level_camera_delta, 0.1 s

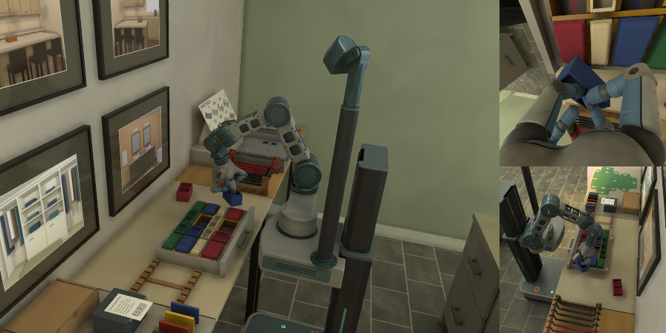R -18 844 1598, 30 94 17, -47 -1 88, 0, tips 0 -8 157, 21 0 125, 0 11 158, -21 0 124. Base. Camera 1749, 3 41 91, 100 -7 0

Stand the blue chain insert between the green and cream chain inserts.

R463501457499519500500t500506497i500500500m500493497r500500500 B500500500
